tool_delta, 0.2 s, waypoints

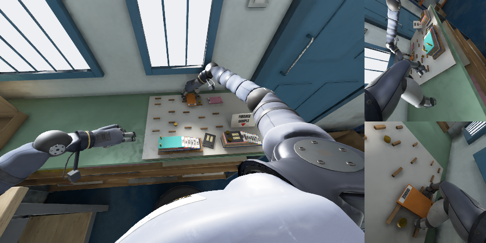R 56 569 597, -1 99 11, -100 0 -10, 73, tips 15 3 124, 23 91 125, 6 91 125, -10 40 66, -21 39 60. L -260 488 238, -5 92 39, -95 8 -30, 72, tips 15 -3 124, 24 -90 125, 6 -90 126, -10 -40 66, -21 -39 60. Base. Head -23 55. Camera 597, 0 82 58, 100 0 0

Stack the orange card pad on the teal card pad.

R500500500500500500490t500505500i500496500m500495500r500500499l500500500 L500500500t500500500i500500500m500500500r500500500l500500500 B500500500
